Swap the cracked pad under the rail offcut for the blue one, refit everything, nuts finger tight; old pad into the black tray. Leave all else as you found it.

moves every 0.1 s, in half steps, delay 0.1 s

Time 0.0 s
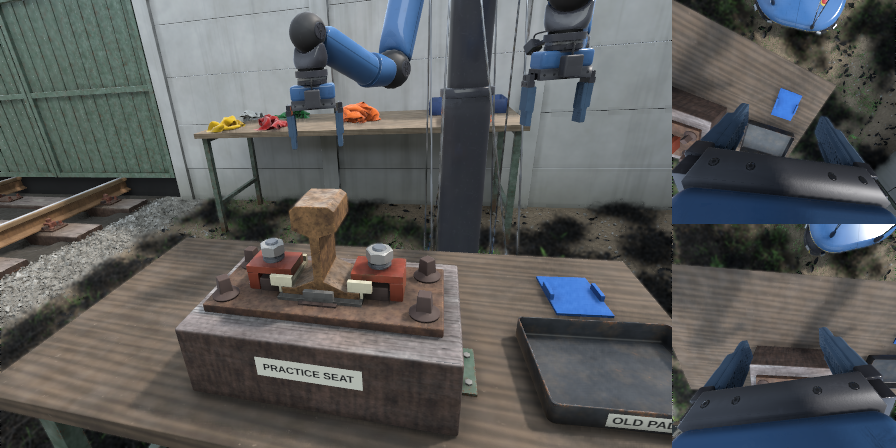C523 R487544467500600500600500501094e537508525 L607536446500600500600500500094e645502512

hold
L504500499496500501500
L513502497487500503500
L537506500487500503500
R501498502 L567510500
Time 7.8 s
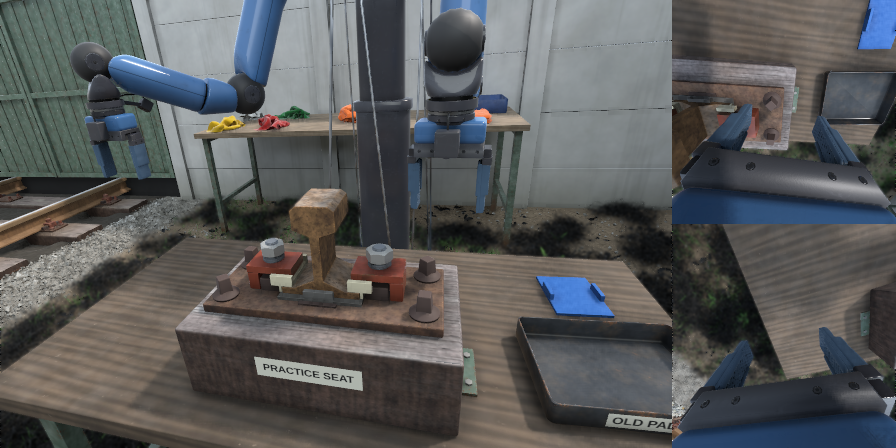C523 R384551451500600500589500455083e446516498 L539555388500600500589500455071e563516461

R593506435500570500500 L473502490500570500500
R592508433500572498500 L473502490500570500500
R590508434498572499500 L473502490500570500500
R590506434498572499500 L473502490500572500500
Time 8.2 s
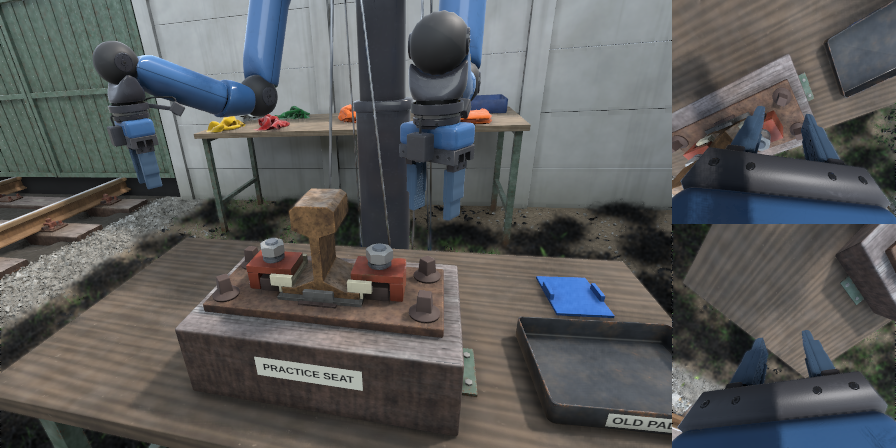C523 R404553437500600501554501416050e453517496 L533556386500600500554500416050e561514458

R590506434500572498500 L472502489500572500500
R592508433500572498500 L472502489500570500500
R592508433500572500500 L472502489500570500500
R592506433500572500500 L472502489500572500500
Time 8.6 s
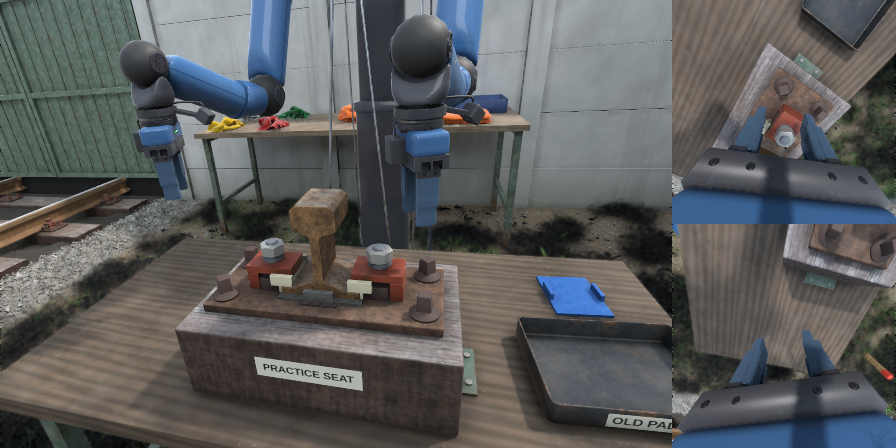C523 R424554422500600501503501400050e457516491 L527556383500600500503500400050e558513455

R592506433498572499500 L473504490500572500500
R592506433498572499500 L473502490500570502500
R592506431500572498500 L473502490500570502500
R592506431500572500500 L472502489500572500500
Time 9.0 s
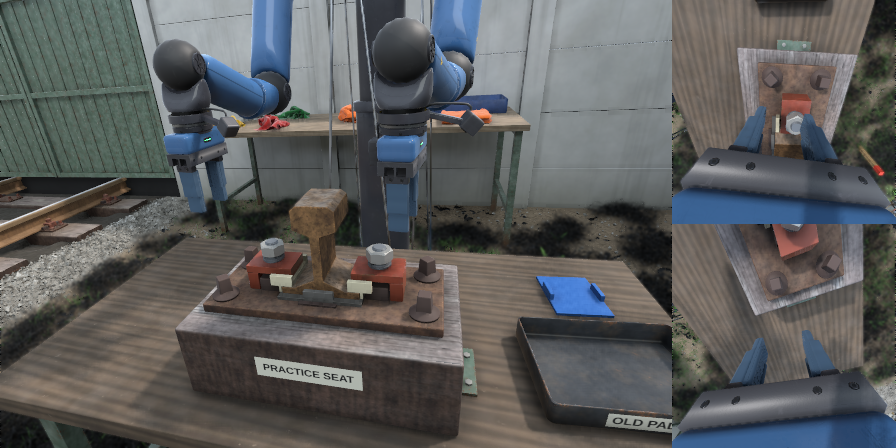C523 R444556407500600500451500413050e462513482 L521557381500600500451500413050e555511451

R590506434498570500500 L472502489500572500500
R587506436498568499500 L473502490500568500500
R578504443500562498500 L475500492498560500500
R556502459500544500500 L484500496498542500500
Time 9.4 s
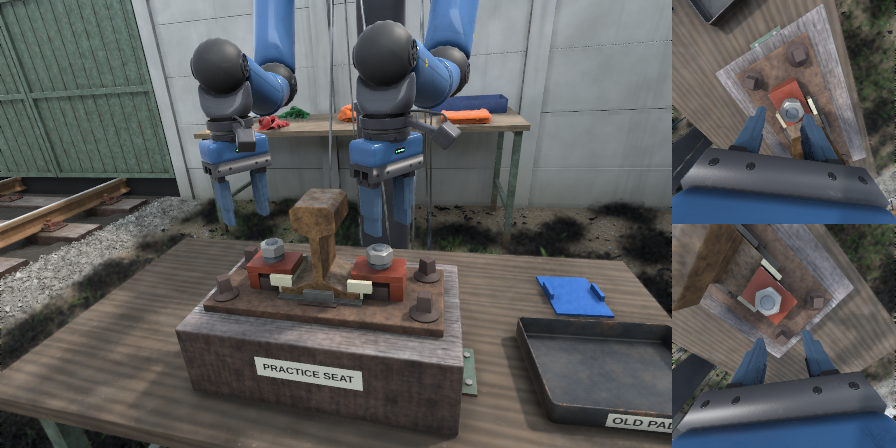C523 R464557393500600500414500449050e468508471 L515558378500600500414500449050e551508448

R529500478498524500500 L493500498500522500500
R513500493498512499500 L496500499500510500500
R504500499
R500500500 L498498500500502500500
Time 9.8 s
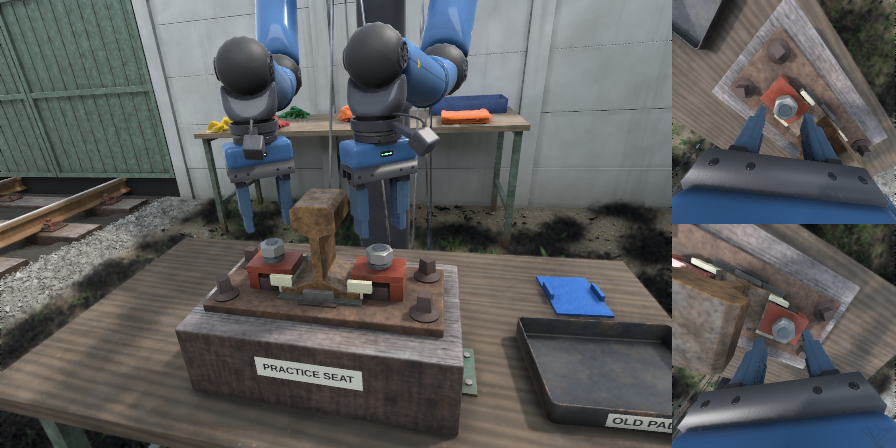C523 R470558389500600500406500465050e469506468 L513558378500600500407500464050e550508448

hold
hold
hold
L502500501
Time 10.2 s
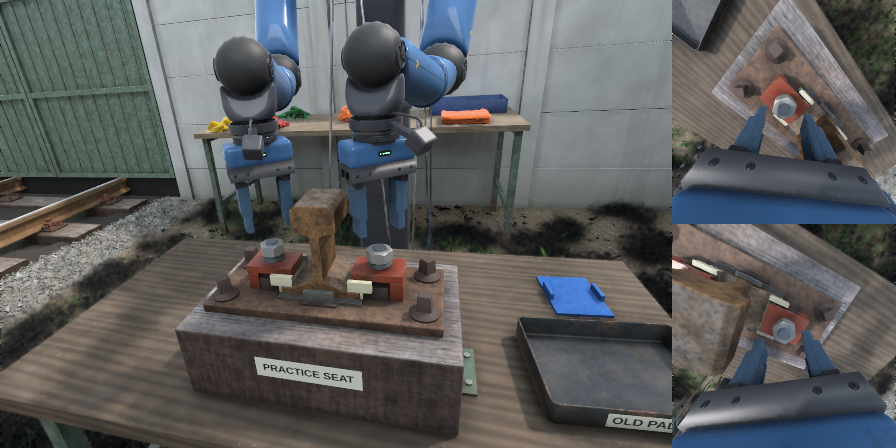C523 R470558388500600500406500465050e469506468 L513558378500600500406500465050e550508448

hold
hold
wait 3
R502498501
hold
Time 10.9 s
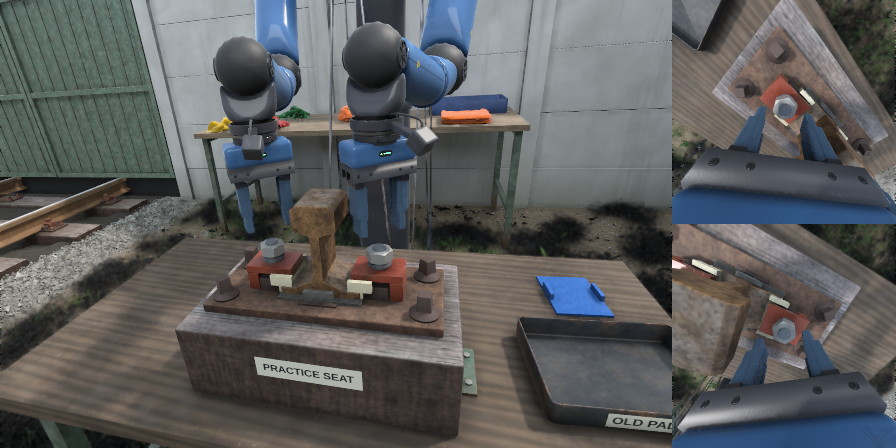C523 R470558389500600500406500465050e469506468 L513558378500600500406500465050e551508448

hold
hold
R500508500500510500500 L500506500500508500500
R500516500500518500500 L500516498500516502500
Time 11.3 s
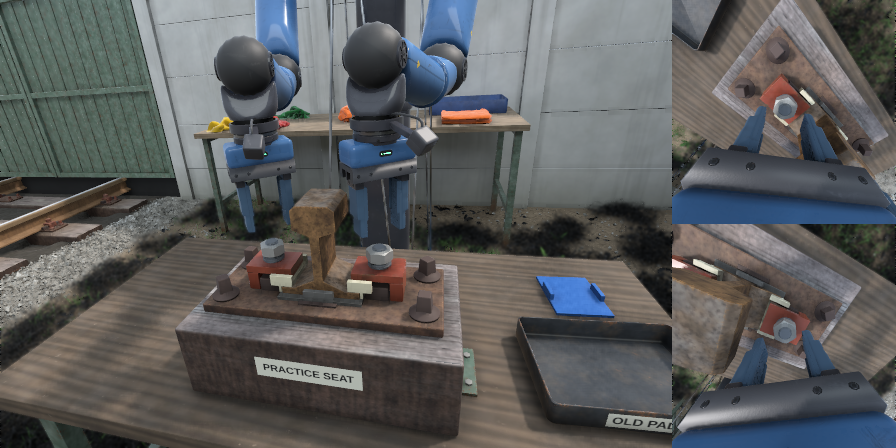C523 R470559389500600500405500469050e469506469 L513559378500600500405500469050e551508448

R500530500500514502500 L500530500500512502500
R500540500 L500540500500506500500
R500534500500500500500 L498534500
R500520500500500498460 L498520500500500500460
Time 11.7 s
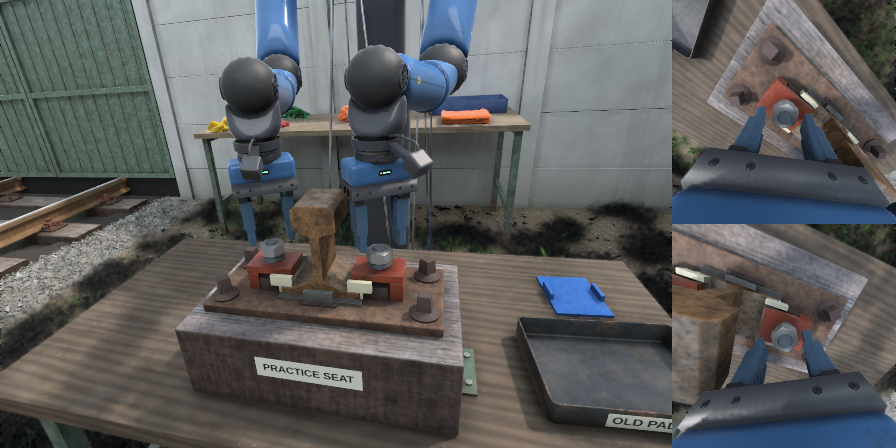C523 R470566389499600500404500473050e469506469 L513566378500600500404500473050e551508448

R500508500500500500460 L500508500500500500460
R500502502500500500460 L500502500500500500460
R500500500
R500500500500500500462 L500500502500500500464
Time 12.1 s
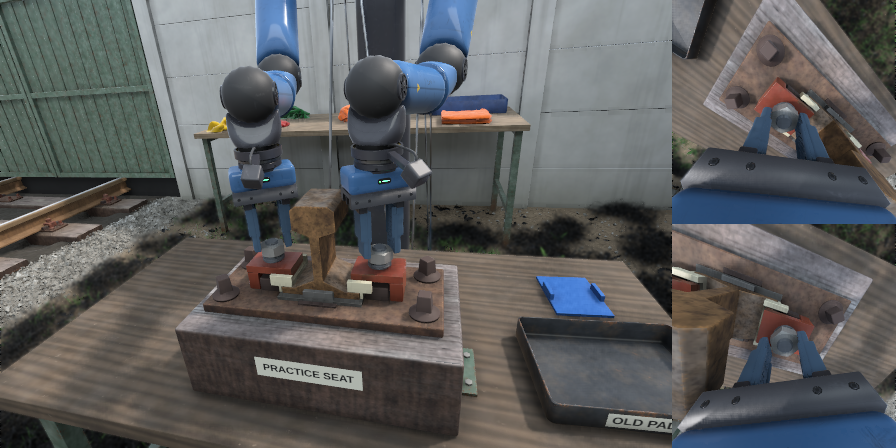C523 R470567388500600500404500473036e469506468 L513567377500600500404500473036e551508448

R502500501
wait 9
R500500502500450500500 L500500502500450500500
R500500500500402500500 L500500502500402500500
R500500500500386500500 L500500502500386500500
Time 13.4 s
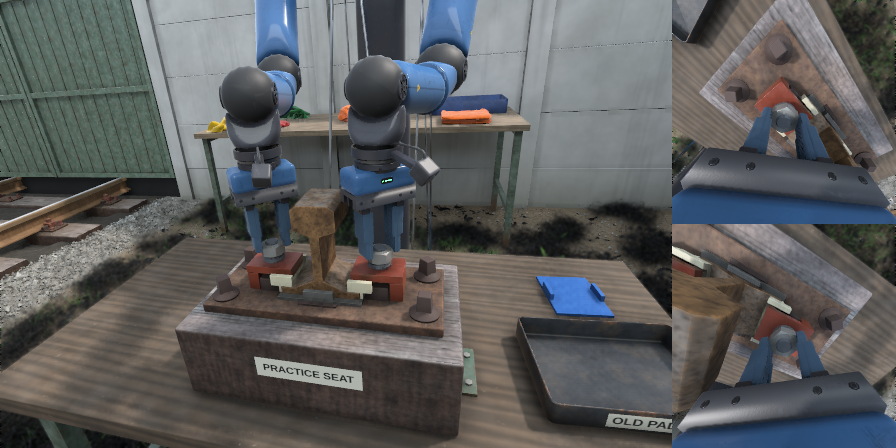C523 R470567388500600500419500441036e469506469 L513567378500600500420500441036e551508448

R500500500500386500500 L500500502500386500500
R500500500500384500500 L500500502500384500500
R500500500500384500500 L500500502500384500500
R500500500500386500500 L500500502500384500500
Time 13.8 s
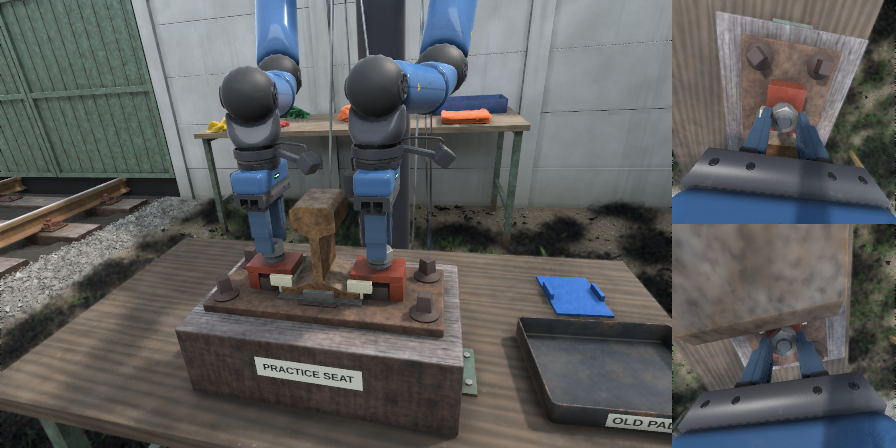C523 R470567388500600500493500400036e469506469 L513567378500600500494500400036e551508448

R500500500500386500500 L500500502500386500500
R500500500500384500500 L500500500500386500500
R500500500500384500500 L500500500502384500500
R500500500500384500500 L500500500502384500500
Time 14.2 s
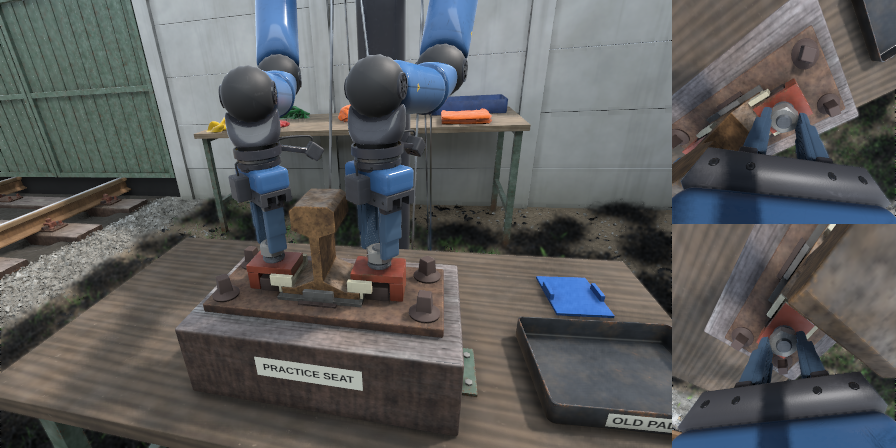C523 R470567389500600500572500431036e469506469 L513567378500600500572500431036e551508448

R500500500500384500500 L502500500502384500500
R500500500500386500500 L502500500500384500500
R500500500500386500500 L502500500500384500500
R500500500500384500500 L502500500500384500500
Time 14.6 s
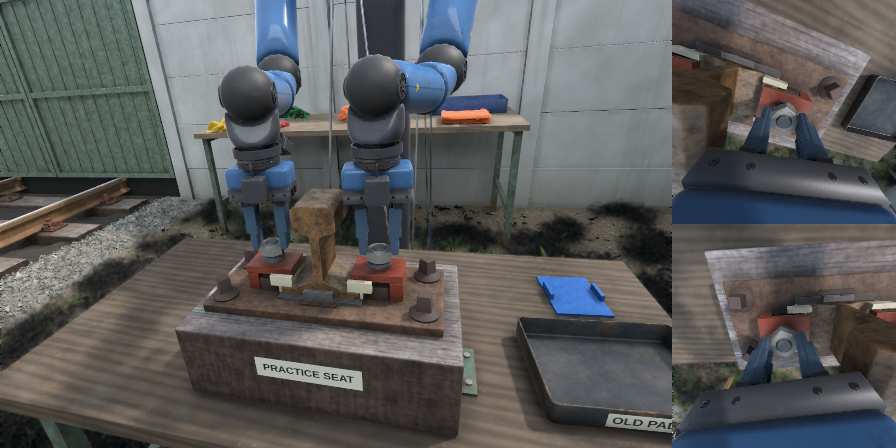C523 R470567389500600500598500521036e469506469 L512566378500600500598500522036e551508448

R500500500500384500500 L502500500500384500500
R500500500500384500500 L502500500500384502500
R500500500500384500500 L502500500500384502500
R500500500500384500500 L502500500500386500500
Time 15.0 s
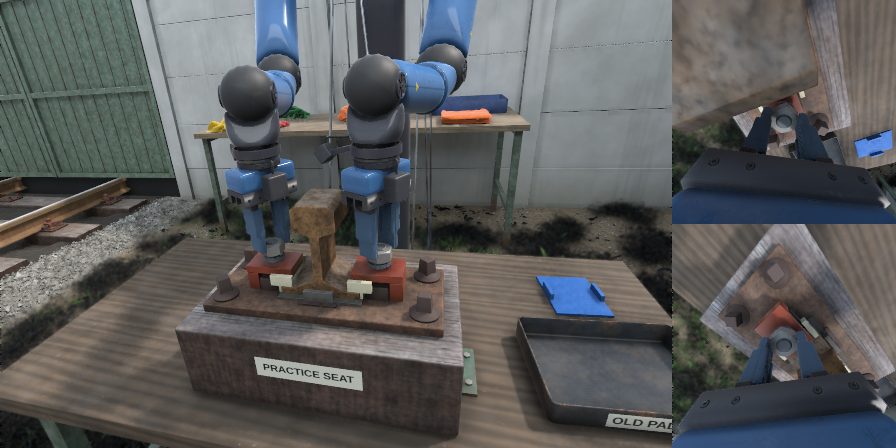C523 R470566389500600500556500583036e469506468 L512566378500600500555500583036e551508448

R500500500500386500500 L504500499500386500500
R500500500500386500500 L504500499500384500500
R500500500500384500500 L504500501500384500500
R500500500500386500500 L504500501500386500500
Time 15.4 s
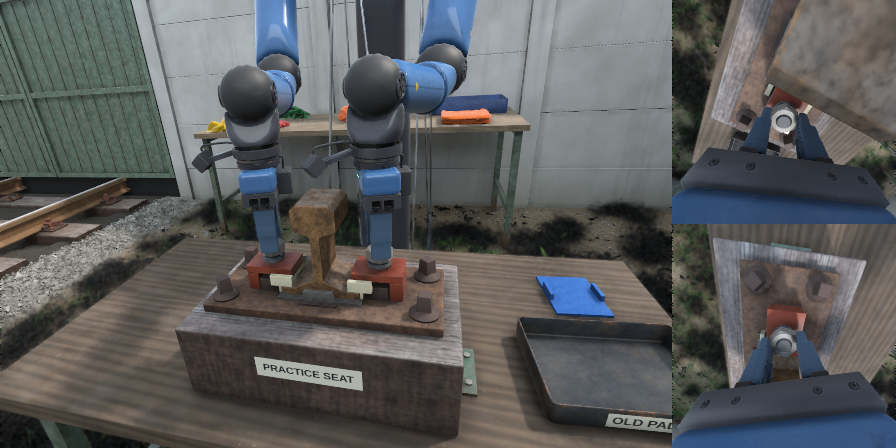C523 R470566388500600500473500596036e469506468 L512566378500600500472500596036e551508448

R500500500500396500511 L502500501500394500511
R500500500500434500500 L502500501500432500500
R500500500500474500500 L502500501500474500500
R500500500500494500500
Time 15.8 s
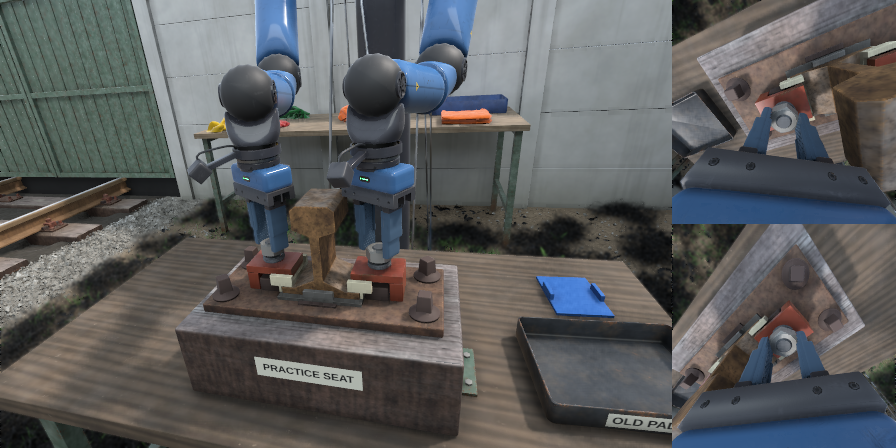C523 R470566388500600500429500570047e469506468 L513566378500600500428500570045e551508448

hold
hold
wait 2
R500498500500548500500 L500500500500548500500
R500498502498596500500 L500500498500596500500
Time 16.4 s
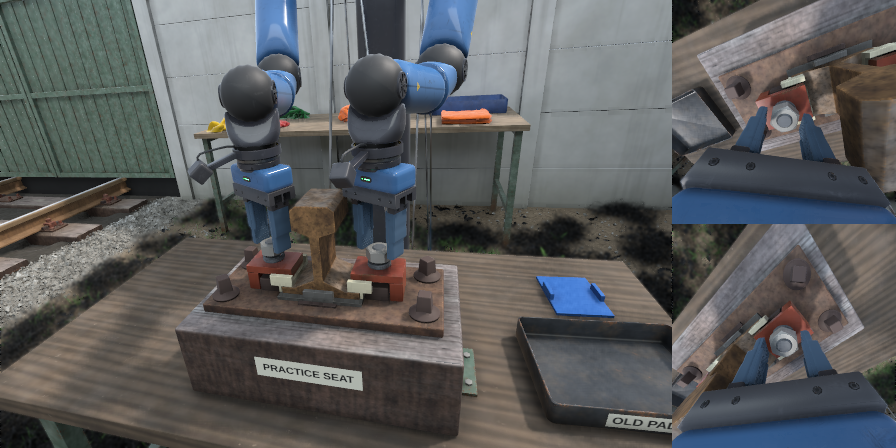C523 R470566388500600500432500573047e469506468 L513566378500600500432500573047e551508448

R500500502498614500500 L500500498500614500500
R500502502500614500500 L500500500500616500500
R500500500500614500500 L500500502500616500500
R500498500500616500500 L500500502500616500500
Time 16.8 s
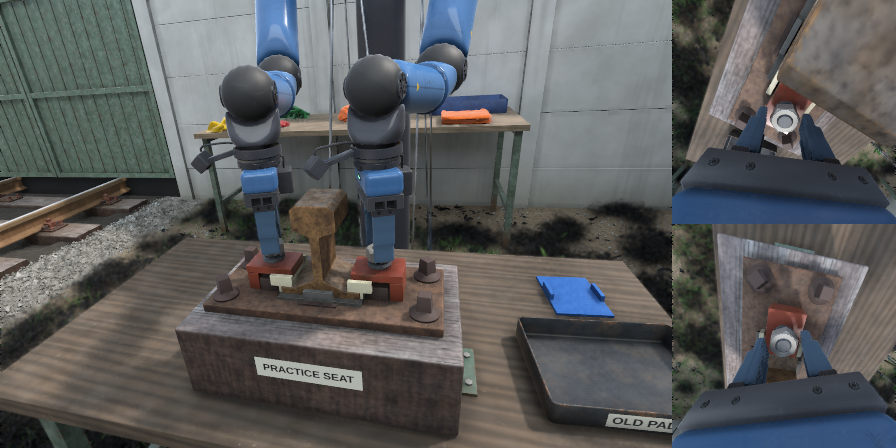C523 R470566389500600500521500598047e469507469 L513566377500600500521500598047e551508448

R502500500500616498500 L500500500500616500500
R502500500500614498500 L500500500500614500500
R500500500500616500500 L500500500500614500500
R498500500500616500500 L500500502500616500500
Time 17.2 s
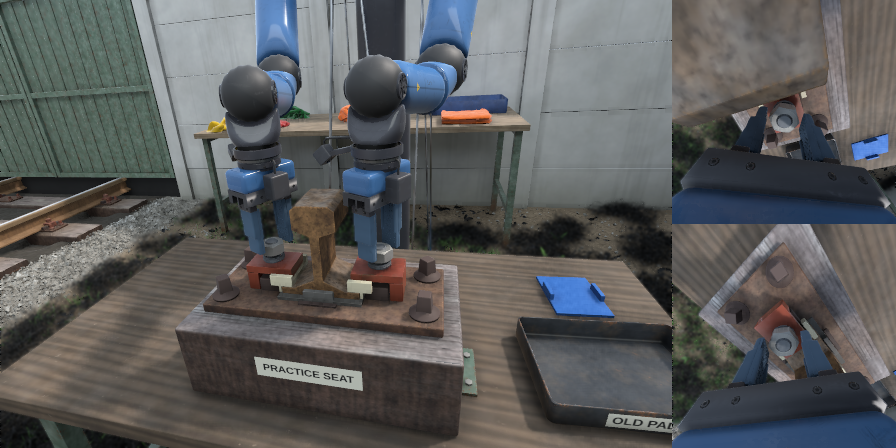C523 R470566388500600500583500556047e469506469 L513567377500600500583500556047e551508448

R500500500500614500500 L500500502500616500500
R500500502500614500500 L500500500500614500500
R500498502500616500500 L500498500500614500500
R500500500500616498500 L500498500500616500500
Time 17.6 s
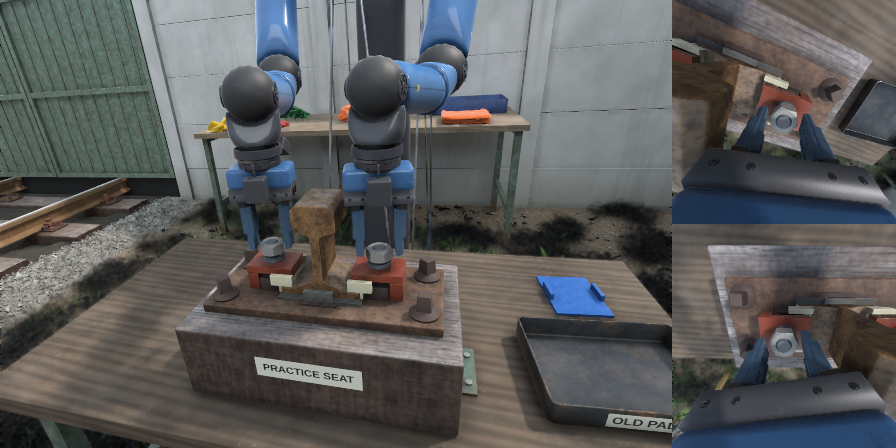C523 R470567389499600500593501462047e469507469 L513567378500600500593500462047e551508448

R500500500500614498500 L500500500500616500500
R500500500500614500500 L500500500500614500500
R500500500500616500500 L500500500500614500500
R500500500500616500500 L500500502500616500500
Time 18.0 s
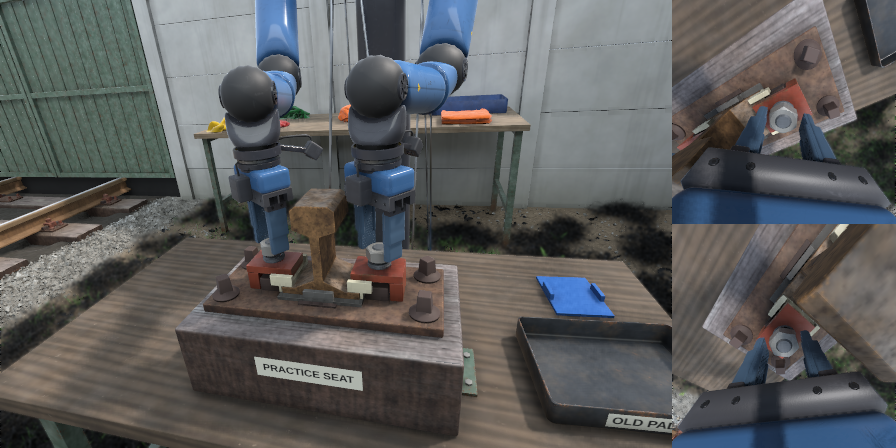C523 R470567388500600500541500409047e469506469 L513567377500600500541500409047e551508448

R500500502500614500500 L500500502500616500500
R500500500500616500500 L500500500498616500500
R500500500500616500500 L500500500498614500500
R500498500500614500500 L500500502500614500500
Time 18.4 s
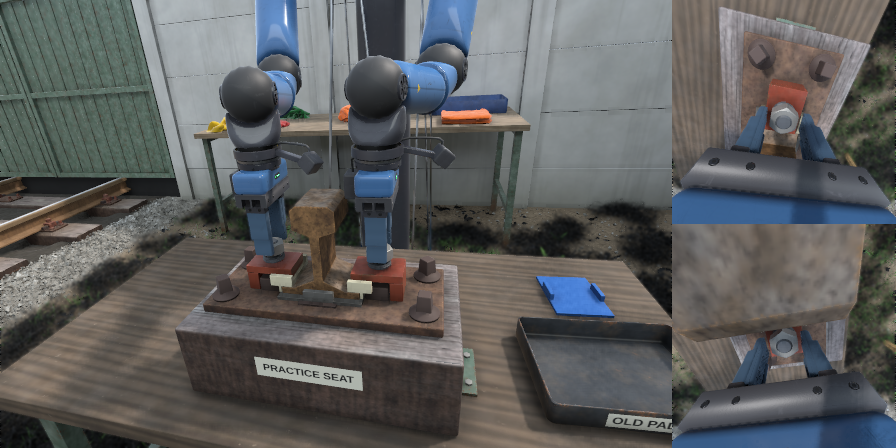C523 R470567388500600500456500410047e469506468 L513567377499600500456500410047e551508448

R500500502500614500500 L500500500500614500500
R500500500498604500460 L500500500500604500460
R500500500498566500460 L500500500500566500460
R500498502500526500460 L500498500500526500460
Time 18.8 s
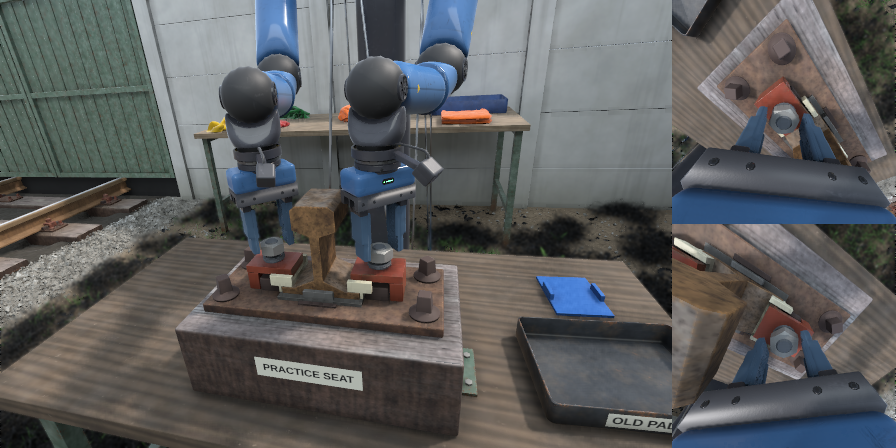C523 R470567388500600500404500470047e469506469 L513567377500600501404500470047e551508448

hold
R500500500500500500464 L500500502498500500460
hold
L500500502500500500500
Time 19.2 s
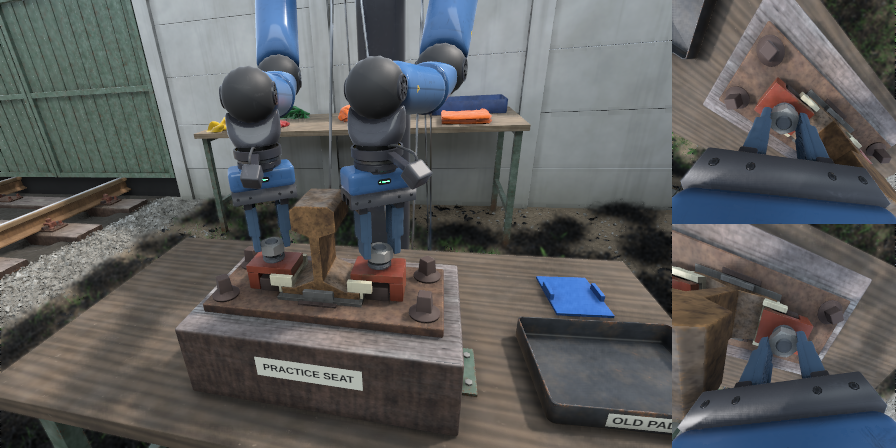C523 R470567389500600500404500473036e469506469 L513567377500600500404500473036e551508448

hold
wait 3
R500500500500452500500 L500500502500452500500
R500500500500402500500 L500500502500402500500
R500500500500386500500 L500500502500386500500
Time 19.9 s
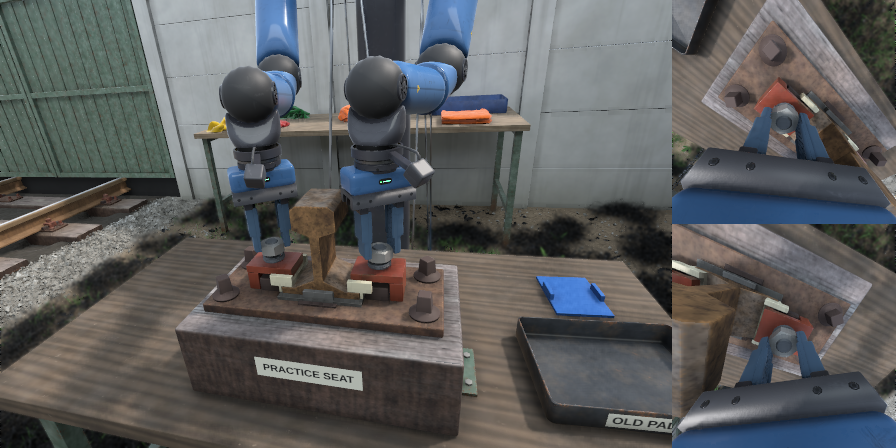C523 R470567389500600500413500450036e469506469 L513567377500600500413500450036e551508448

R500500500500386500500 L498500500500386500500
R502500500500386500500 L498500500500384500500
R502500500500384500500 L498500500500384500500
R502500500500384500500 L498500500500384500500
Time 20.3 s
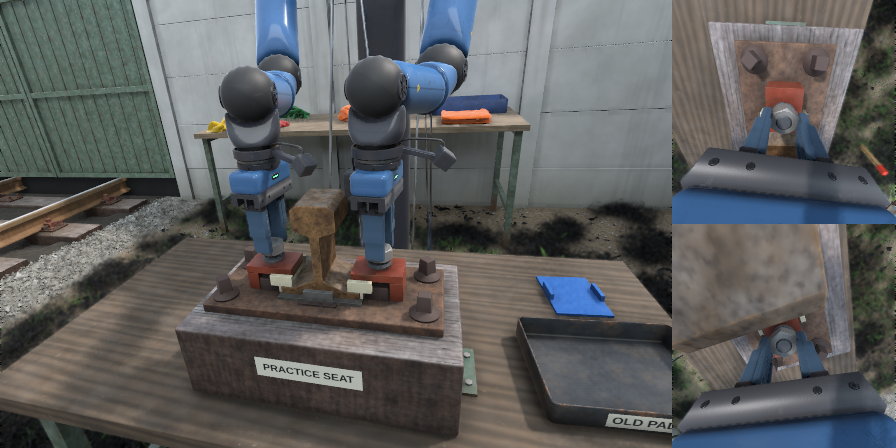C523 R470567389500600500482500402036e469506469 L513567378500600500483500402036e551508448

R502500500500384500500 L498500500500386500500
R502500501500384500500 L498500499500386502500
R500500502500384500500 L498500499500384502500
R500500502500386500500 L500500498500384500500
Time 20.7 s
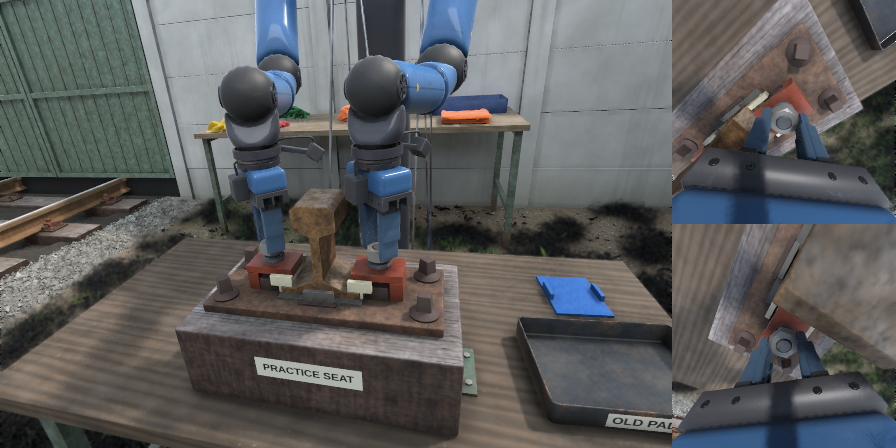C523 R470567388500600500572500431036e469506469 L513567378500600500572500431036e551508448

R500500502500384500500 L500500498500384500500
R500500502500384500500 L500500498500384500500
R500500502500384500500 L500500498500384500500
R500500502500384500500 L500500498500384500500
